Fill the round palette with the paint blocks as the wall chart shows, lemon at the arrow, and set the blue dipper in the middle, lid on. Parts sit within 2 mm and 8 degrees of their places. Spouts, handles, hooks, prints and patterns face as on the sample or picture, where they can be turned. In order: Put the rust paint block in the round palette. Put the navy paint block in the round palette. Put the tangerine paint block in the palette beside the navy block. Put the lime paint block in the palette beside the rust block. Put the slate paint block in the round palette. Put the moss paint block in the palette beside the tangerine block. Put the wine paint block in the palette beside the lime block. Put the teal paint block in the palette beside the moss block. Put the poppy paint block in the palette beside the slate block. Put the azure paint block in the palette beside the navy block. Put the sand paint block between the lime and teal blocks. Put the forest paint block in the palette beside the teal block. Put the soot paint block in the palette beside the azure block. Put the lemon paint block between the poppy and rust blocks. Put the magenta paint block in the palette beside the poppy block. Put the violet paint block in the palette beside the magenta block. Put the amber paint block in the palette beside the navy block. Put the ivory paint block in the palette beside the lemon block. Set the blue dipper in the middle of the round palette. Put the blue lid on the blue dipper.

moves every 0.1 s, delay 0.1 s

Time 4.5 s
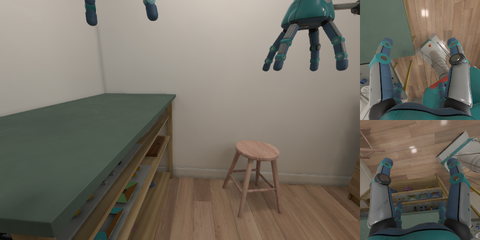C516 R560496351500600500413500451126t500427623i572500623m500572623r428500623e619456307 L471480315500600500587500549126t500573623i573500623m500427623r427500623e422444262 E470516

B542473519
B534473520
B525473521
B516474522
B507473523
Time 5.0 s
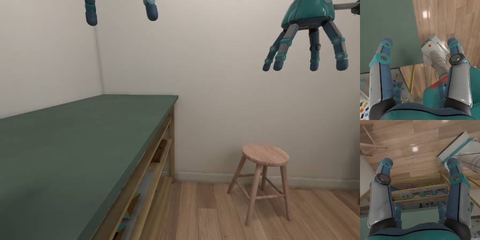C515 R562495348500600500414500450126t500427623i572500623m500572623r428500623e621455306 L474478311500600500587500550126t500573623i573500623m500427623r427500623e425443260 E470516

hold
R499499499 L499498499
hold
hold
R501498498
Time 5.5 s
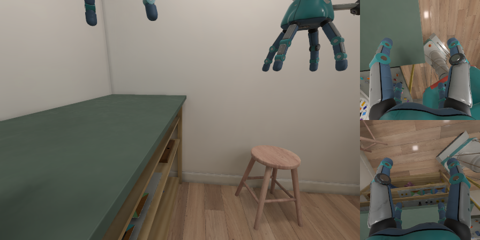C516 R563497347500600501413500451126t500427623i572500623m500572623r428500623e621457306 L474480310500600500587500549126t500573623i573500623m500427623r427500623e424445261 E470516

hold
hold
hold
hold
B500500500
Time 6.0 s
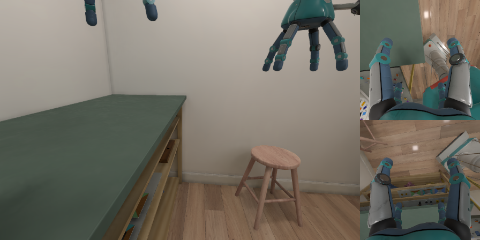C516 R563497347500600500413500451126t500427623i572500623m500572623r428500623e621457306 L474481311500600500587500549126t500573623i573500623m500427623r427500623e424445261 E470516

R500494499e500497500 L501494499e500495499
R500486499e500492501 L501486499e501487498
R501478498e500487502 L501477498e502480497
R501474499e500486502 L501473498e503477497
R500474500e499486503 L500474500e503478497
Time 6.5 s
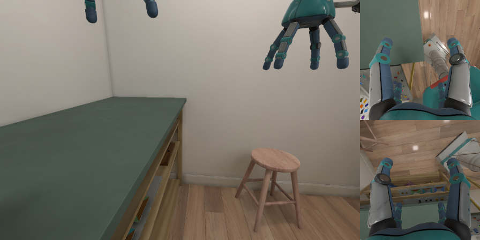C516 R566491344500600501413500451126t500427623i572500623m500572623r428500623e624455303 L477474308500600500587500549126t500573623i573500623m500427623r427500623e428440257 E470516

R500478500e500486502 L499478500e502480498
R500481499e500486502 L500481500e501482499
R500485499e501485501 L500485500e499483499
R500492500e501490500 Le499489500
Re500499501
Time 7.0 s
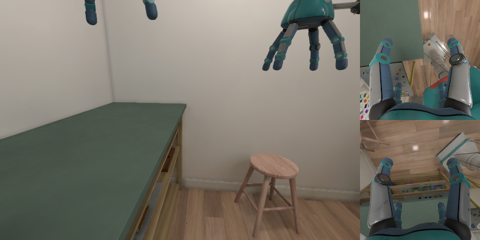C516 R561492346500600500414500450126t500427623i572500623m500572623r428500623e620456307 L473475309500600500587500550126t500573623i573500623m500427623r427500623e426439256 E470516

hold
hold
hold
E501500
E513500
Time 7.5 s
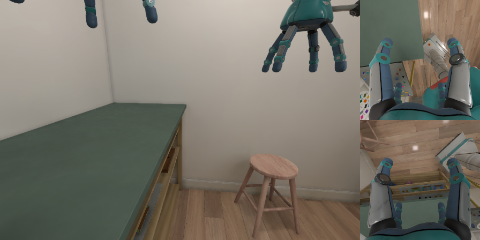C516 R562493346500600500414500450126t500427623i572500623m500572623r428500623e620458307 L473476309500600500587500550126t500573623i573500623m500427623r427500623e426440256 E470516

E537499
E568499
E600498
E626498
E645498
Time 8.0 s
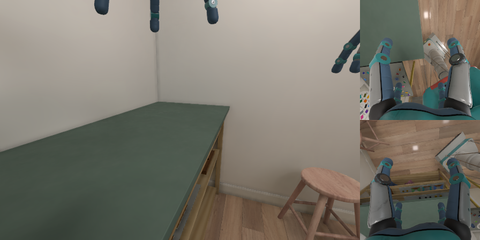C516 R590502325500600500404500473126t500427623i572500623m500572623r428500623e638467273 L496486311500600500596500527126t500573623i573500623m500427623r427500623e436450272 E492515

E654498
R500499499 E653498
E641498
E620498
E591498
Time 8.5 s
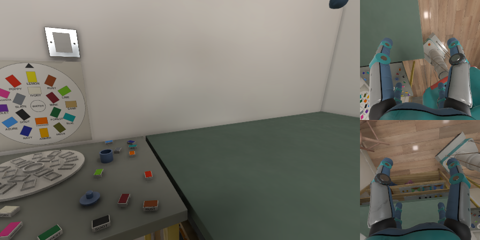C515 R634495231500600501413500550126t500427623i572500623m500572623r428500623e630460160 L558479289500600500586500450126t500573623i573500623m500427623r427500623e489443304 E540515

E557499
hold
hold
hold
hold
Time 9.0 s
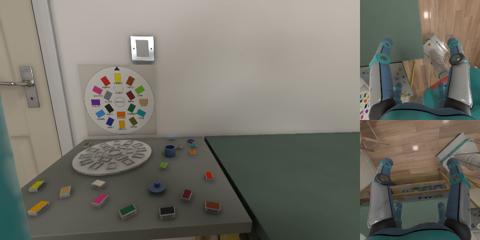C514 R629497189500600500434500575126t500427623i572500623m500572623r428500623e602462123 L574480268500600500566500425126t500573623i573500623m500427623r427500623e514444304 E549515

hold
hold
hold
Li503500499r497500499
Li510500495r490500495
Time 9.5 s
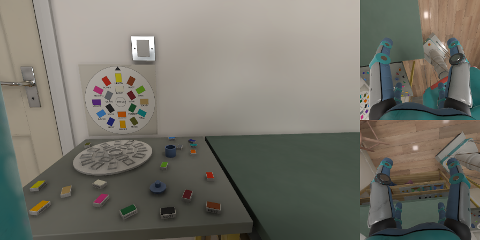C514 R628497188500600500434500575126t500427623i572500623m500572623r428500623e602462123 L575480268500600500566500425126t500573623i573500623m500427623r427500623e514444304 E549515

Li515500492r485500492
Li514500492r486500492
Li511500493r489500493
Li510500492r490500492
Li508500493r492500493
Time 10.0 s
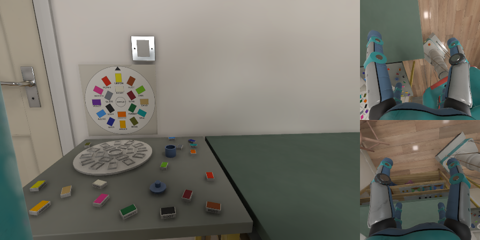C514 R628497188500600500434500575126t500427623i572500623m500572623r428500623e602462123 L575480268500600500566500425126t500573623i592500612m500427623r408500612e514444304 E549515

hold
Lt500497500m500503500
L497499501500501500500t500489500m500511500
L494499504500502500500t500488500m500512500
L486504511500506500500t500489500m500511500
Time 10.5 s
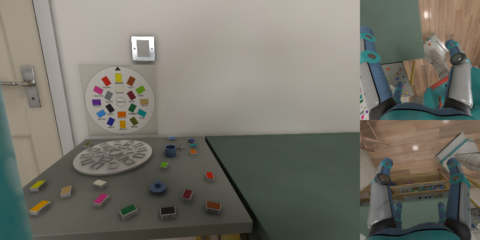C514 R628497188500600500434500575126t500427623i572500623m500572623r428500623e602462123 L574480269500600500565500424114t500564624i596500608m500436624r404500608e513444306 E549515

L476511518500511500500t500493500m500511500
L467520526500516500500t500494500m500511500
L461528530500519500500t500495500m500511500
L458534532500519500500t500495500m500511500
L458537533500519501500t500494500m500511500
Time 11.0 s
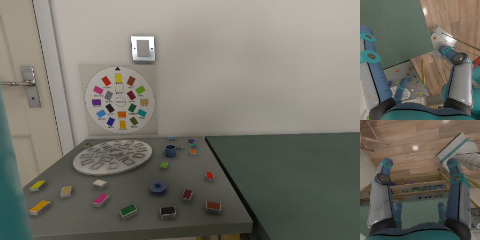C514 R628497188500600500434500575126t500427623i572500623m500572623r428500623e602462123 L556493283501600500540500408089t500554624i596500608m500452623r404500608e500453328 E549515

L458538532500519501500t500492500m500511500
L458539532500520501500t500492500m500512500
L458538532500520501500t500492500m500512500
L458538532500519500500t500493500m500512500
L459539532500518500500t500489500m500506500
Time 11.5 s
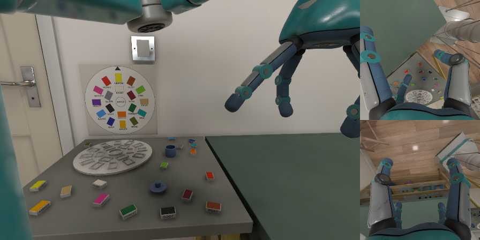C514 R628497188500600500434500575126t500427623i572500623m500572623r428500623e602462123 L531517302501600500501500400059t500541624i596500608m500469624r404500608e477467346 E549515

L460539530500518501500t500488500m500505500
L465540526500516501500t500487500
L471540522500514500500t500494498i499500501m500511497r501500501
L481536515500509500500t500498500i500500501m500501500r500500501
L490530507500505500500t500498500m500499500
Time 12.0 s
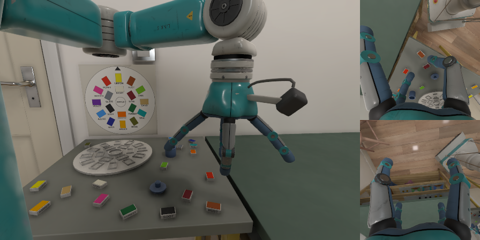C514 R628497188500600500434500575126t500427623i572500623m500572623r428500623e602462123 L517537314500600500477500403039t500529623i596500608m500477622r404500608e455478352 E549515

L497520502
L499510501
hold
hold
L500498499
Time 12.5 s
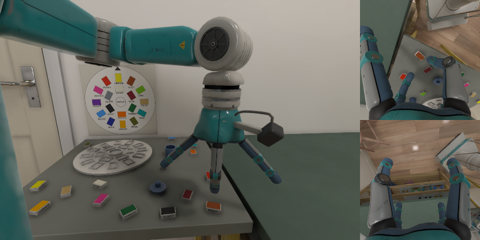C514 R628497188500600500434500575126t500427623i572500623m500572623r428500623e602462123 L516543315500600500476500403041t500527623i596500609m500473623r404500609e453481351 E549515

hold
hold
hold
hold
L499498499
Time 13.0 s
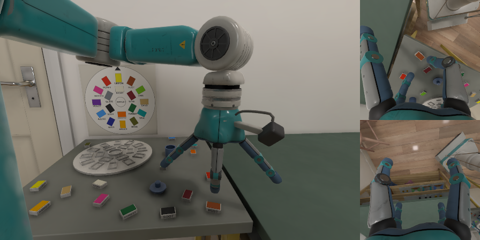C514 R628497188500600500434500575126t500427623i572500623m500572623r428500623e602462123 L516543314500600500476500403041t500527623i596500609m500473623r404500609e454481351 E549515

hold
hold
Lt500497500m500503500
L499501500t500495500m500505500
L499506501501501500500t500495500m500505500
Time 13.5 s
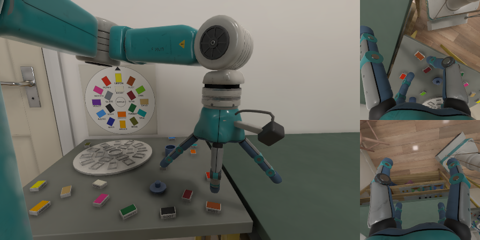C514 R628497188500600500434500575126t500427623i572500623m500572623r428500623e602462123 L516543314500600500476500403037t500525623i596500609m500475623r404500609e453481351 E549515

L499511501t500498499m500502499
L499514500t500493497i498500501m500511496r502500501
L499517499t500499500i500500499m500502500r500500499
L499518499t500495498i499500501m500508497r501500501e501509499
L499517499t500490496i498500502m500513494r503500502e501508499
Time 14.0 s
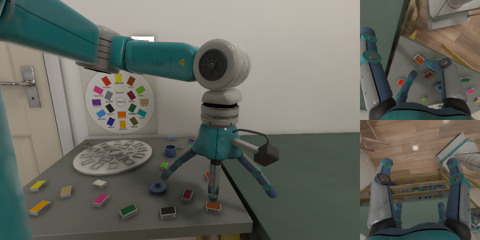C514 R628497188500600500434500575126t500427623i572500623m500572623r428500623e602462123 L515551315500600500475500403024t500519622i595500609m500482622r405500609e454486351 E549515

L499515500t500501501i501500500m500497501r499500500e501507499
L500512500i501500499m500494503
L500507500
L500503499r499500499
hold
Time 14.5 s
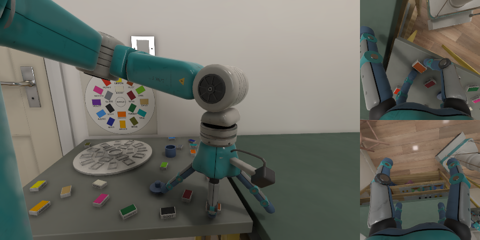C514 R628497188500600500434500575126t500427623i572500623m500572623r428500623e602462123 L515557315500600500475500403026t500520623i596500609m500480623r404500609e454489351 E549515

Lt500501500
L499499500
hold
Lr498500498
hold
hold
L500499500
L500500500
L499501499
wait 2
L500499500t500497501m500503501
L500497500m500504500
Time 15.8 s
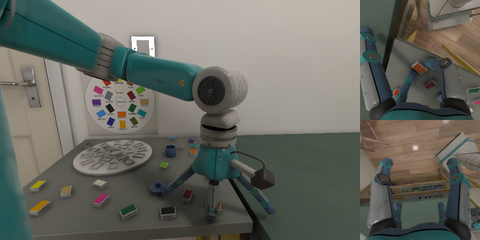C514 R628497188500600500434500575126t500427623i572500623m500572623r428500623e602462123 L515558315500600500475500403026t500519623i596500608m500480623r405500610e454489351 E549515

Lt500496500m500505500
Lt500494500m500506500r499500499
Lt500494500m500505500
Lt500495500m500505500
L499496500t500499499m500502499r498500498
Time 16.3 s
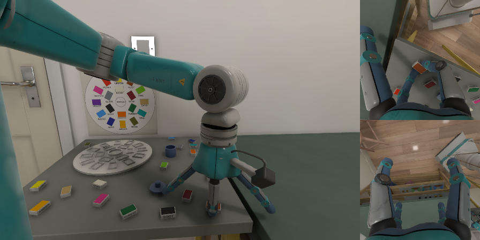C514 R628497188500600500434500575126t500427623i572500623m500572623r428500623e602462123 L515557315500600500475500403015t500513624i596500608m500485624r406500610e454489351 E549515

L499492500t500496497i499500501m500507496r499500499
L500485500t500492495i496500504m500512493r501500501
L498480501500499500500t500490495i495500504m500514492r504500503
L493480508500496500500i495500504m500513493r506500504
L486484518500492500500i495500504r506500504
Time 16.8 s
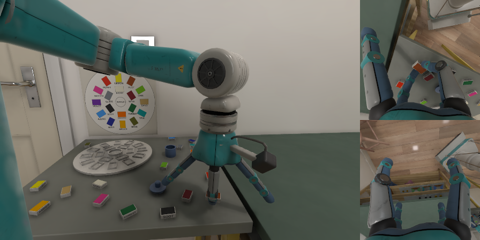C514 R628497188500600500434500575126t500427623i572500623m500572623r428500623e602462123 L513549317500600501479501402012t500513623i591500613m500487623r411500614e452484351 E549515

L476490531500487500500i495500504r506500504
L467496542500482500500i494500504r506500504
L462498549500479500500
L460499552500477500500i494500504r506500503
L461499551500477500500i494500503r505500503
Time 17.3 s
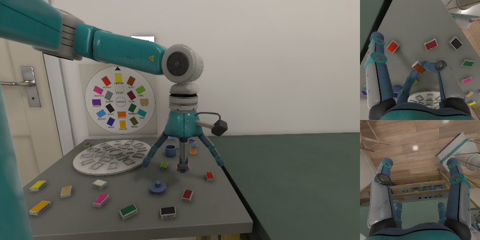C514 R628497188500600500434500575126t500427623i572500623m500572623r428500623e602462123 L497548339500600500511500401012t500513623i585500617m500487623r418500619e428475349 E549515

L461499551500478500500
L461498551500478500500i496500502r504500502
L461499552501478500500i495500502r503500501
L461499551501478500500
L461499550500478500500m500512494r502500501
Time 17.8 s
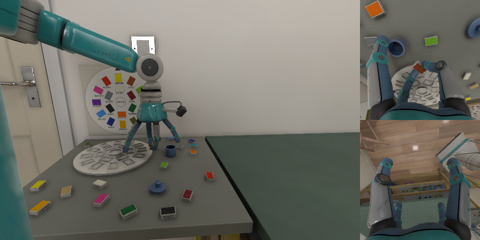C514 R628497188500600500434500575126t500427623i572500623m500572623r428500623e602462123 L476548368500600500551500414012t500513623i577500621m500487623r423500621e413468343 E549515

L466501544500480500500
L471504537500484501500e500500500
L482506524501490501500
L492506512501495500500
L496505503
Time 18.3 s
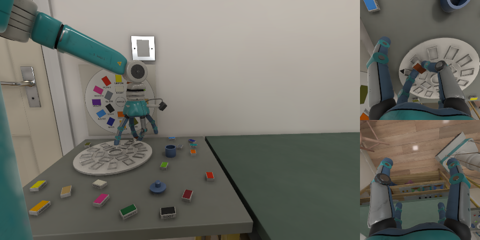C514 R628497188500600500434500575126t500427623i572500623m500572623r428500623e602462123 L463551385500600500572500430012t500513623i576500621m500487623r425500622e412468342 E549515

L498502500
L500500499
hold
hold
hold
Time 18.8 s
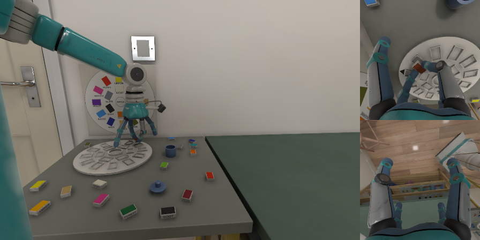C514 R628497188500600500434500575126t500427623i572500623m500572623r428500623e602462123 L463551385500600500572500430012t500513623i576500621m500487623r425500622e412469342 E549515

hold
L500499500
L500500501500501500500
L500502501500502499500
L500504501
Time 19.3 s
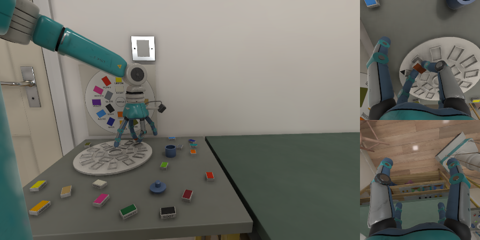C514 R628497188500600500434500575126t500427623i572500623m500572623r428500623e602462123 L463552385501600500570500429012t500513623i576500621m500487623r425500622e412469342 E549515

L499505500
L499505500
L499503500
hold
hold
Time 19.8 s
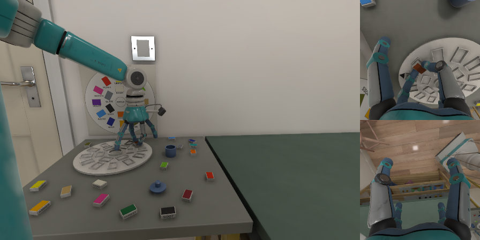C514 R628497188500600500434500575126t500427623i572500623m500572623r428500623e602462123 L463555385501600500570500429012t500513623i576500621m500487623r425500622e412470343 E549515

L500499499
hold
hold
L499498500t500493497m500509496
Lt500498499m500503499
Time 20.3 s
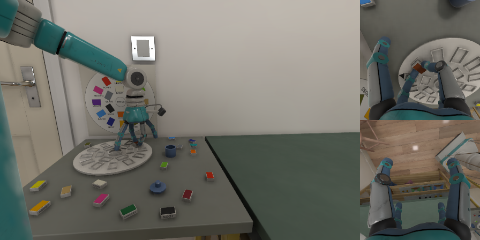C514 R628497188500600500434500575126t500427623i572500623m500572623r428500623e602462123 L463555385501600500570500429013t500513623i576500621m500487623r425500622e412470343 E549515

Lt500501500m500499500
L500499500t500502500m500498500
Lt500503500m500497500
Lt500504500m500496500
L500496499t500512500i509500495m500488500r490500494
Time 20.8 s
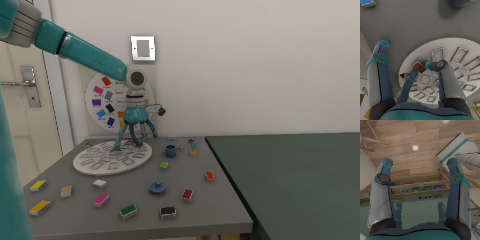C514 R628497188500600500434500575126t500427623i572500623m500572623r428500623e602462123 L463555385501600500570500429019t500516623i576500621m500484623r425500622e412470343 E549515

L500492499t500516500i514500492m500485500r488500494
L500486500m500487500r488500493
L503483500i513500492r489500492
L513486502i509500494r494500495
L526492505i506500495r494500495
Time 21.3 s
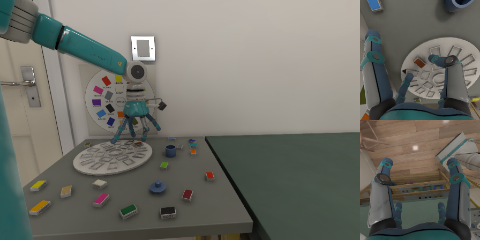C514 R628497188500600500434500575126t500427623i572500623m500572623r428500623e602462123 L467548386501600500570500429050t500532623i595500610m500469623r412500615e413469343 E549515

L543497510m500499500
L556499513i501500499
L563499515i503500497r496500497
L563499515i503500497
L559502513i503500497r496500497
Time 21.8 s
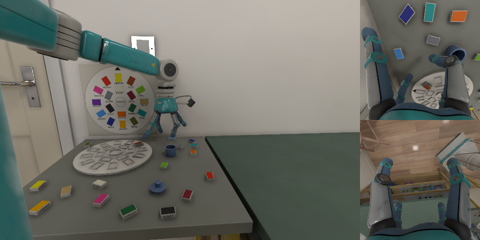C514 R628497188500600500434500575126t500427623i572500623m500572623r428500623e602462123 L495548393500600500570499429051t500532623i594500611m500468623r409500613e437480351 E549515

L549505511501501500500r497500497
L532508508r497500497
L516509504r497500497
L505507502r498500498
L501504501r498500498
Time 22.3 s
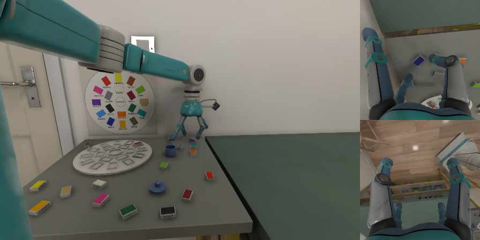C515 R630500193500600500434500575126t500427623i572500623m500572623r428500623e603465128 L513556402500600500570500428051t500532623i593500611m500468623r408500612e457489356 E549515

Lr496500496
hold
hold
hold
L499499500t500496500i503500497m500504500
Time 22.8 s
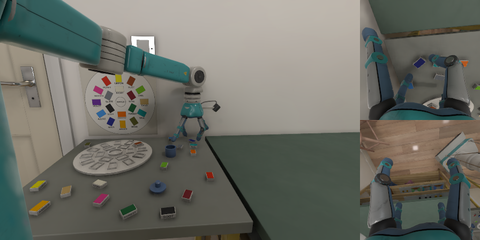C514 R628497188500600500434500575126t500427623i572500623m500572623r428500623e602462123 L511553397500600500570500428051t500532623i593500611m500468623r408500612e456486351 E549515

L499501500t500495500m500505500
L500504500500499500500t500495500m500505500
L500507500t500498499m500504499
L500508500t500494498i502500498m500509497r498500498
L500508500t500498499i503500497m500503499r496500497
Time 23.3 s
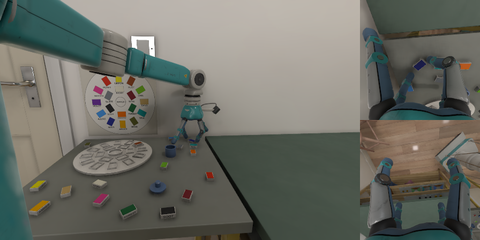C514 R628497188500600500434500575126t500427623i572500623m500572623r428500623e602462123 L511557397500600500570500429035t500525622i592500612m500476622r408500612e457488351 E549515

L500505500t500496499i502500498m500506498r497500498
Lt500503501i504500496m500497501r496500496
Lt500499500i504500497m500502500r497500498
L499499500t500502502i505500496m500496502r498500498
Li502500498
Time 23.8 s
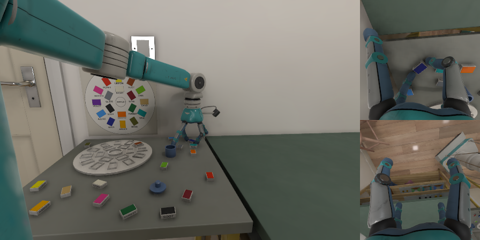C514 R628497188500600500434500575126t500427623i572500623m500572623r428500623e602462123 L511558397500600500570500429034t500524622i595500610m500477622r405500609e457488350 E549515

Lt500502502i502500498r499500499
Lt500498501m500503501
L500499499t500496500m500504500
L500499499t500495500m500505500
L499499500t500494500m500506500
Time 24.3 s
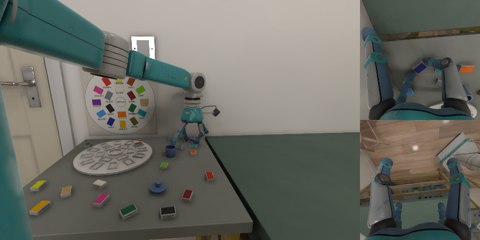C514 R628497188500600500434500575126t500427623i572500623m500572623r428500623e602462123 L511558397500600500570500429028t500520623i594500611m500479623r404500608e457488351 E549515

Lt500495500m500505500
Lt500495500m500505500
Lt500497498m500504498
L500496499t500494497i501500499m500509496r503500503
L500492498t500491495i498500502m500514493r505500504
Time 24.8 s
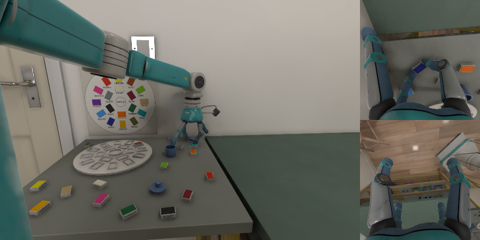C514 R628497188500600500434500575126t500427623i572500623m500572623r428500623e602462123 L511557397500600500570500429024t500518623i594500611m500481623r404500609e457488351 E549515

L499484498i495500504m500514493r505500504
L497479497500498500500t500490495i494500505r505500504
L489480492500493500500i494500504r505500504e481484503
L478485486500487500500r505500504
L463490480500479500500t500491496i497500502r506500504
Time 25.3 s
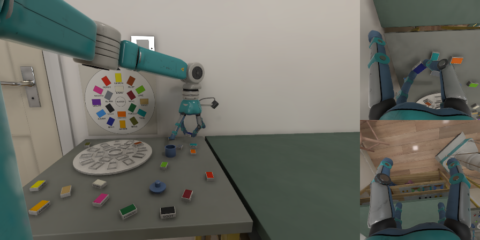C515 R630500193500600500434500575126t500427623i572500623m500572623r428500623e603465128 L508552399500600501577500436022t500517623i585500617m500482623r412500615e450485357 E549515

L452495474499472500500r506500504
L446498471499469499500r506500504
L445499470500468500500i502500499r506500503
L444499470500467500500
L445499471500466500500
